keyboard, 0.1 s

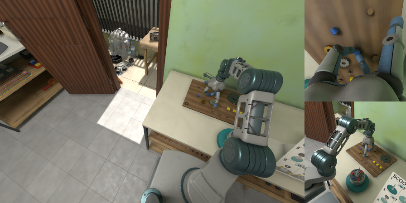R 438 702 543, 0 100 0, 100 0 6, 10, tips 0 -13 158, 115 0 146, 0 16 157, -109 0 150. Base. Camera 1543, 0 83 56, 100 0 0

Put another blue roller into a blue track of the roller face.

> d2 r10 s18 q2 x10
